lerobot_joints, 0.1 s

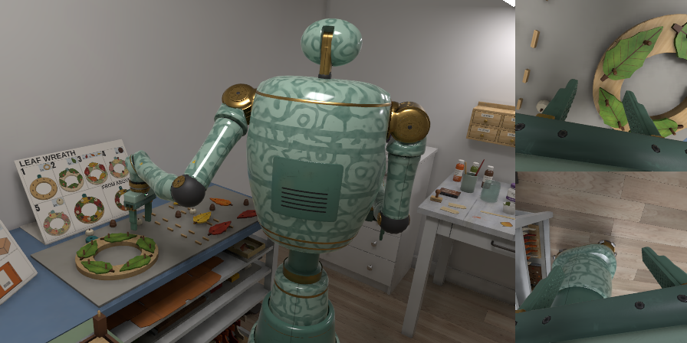R joints 5 3 -12 95 43 -118 52, 362 -196 789, 0 0 -100, 0 -100 0, 110. L joints -46 8 67 112 84 -113 -113, -25 558 886, -1 1 -100, -99 14 1, 65. Torso joints 427. Base. Camera -1131 -106 1530, 92 22 -33, 25 -97 6
{"right_j1.pos": 4.9, "right_j2.pos": 3.5, "right_j3.pos": -11.8, "right_j4.pos": 95.0, "right_j5.pos": 43.4, "right_j6.pos": -117.9, "right_j7.pos": 51.8, "right_grip.pos": 100, "left_j1.pos": -46.0, "left_j2.pos": 8.5, "left_j3.pos": 67.0, "left_j4.pos": 111.7, "left_j5.pos": 83.9, "left_j6.pos": -112.9, "left_j7.pos": -113.2, "left_grip.pos": 59, "t1.pos": 427.5, "forward.pos": 0.0, "left.pos": 0.0, "turn_left.pos": 0.0}

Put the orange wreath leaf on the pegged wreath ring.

{"right_j1.pos": 4.9, "right_j2.pos": 3.5, "right_j3.pos": -11.9, "right_j4.pos": 94.9, "right_j5.pos": 43.4, "right_j6.pos": -117.7, "right_j7.pos": 51.8, "right_grip.pos": 100, "left_j1.pos": -42.9, "left_j2.pos": 12.3, "left_j3.pos": 60.7, "left_j4.pos": 115.0, "left_j5.pos": 83.2, "left_j6.pos": -116.3, "left_j7.pos": -103.2, "left_grip.pos": 59, "t1.pos": 428.2, "forward.pos": 0.1, "left.pos": -0.1, "turn_left.pos": 0.0}
